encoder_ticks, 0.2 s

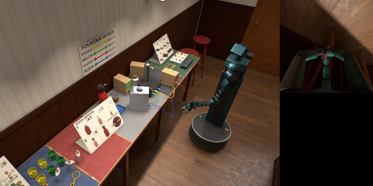R joints 41 4 89 -43 -93 -46, 309 -334 559, 22 -45 -87, 96 26 10, 11, tips 0 -17 151, 7 4 147, -14 8 151. Torso joints 490. Base. Camera 2064 229 2286, -63 -44 -64, -60 80 4
2509,2099,3057,1556,992,1527,11,0,-17,151,7,4,147,-14,8,151,490,0,0,2048

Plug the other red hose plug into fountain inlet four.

2505,2086,3115,1604,946,1603,0,-1,7,137,-8,-5,136,13,-11,130,490,0,0,2048
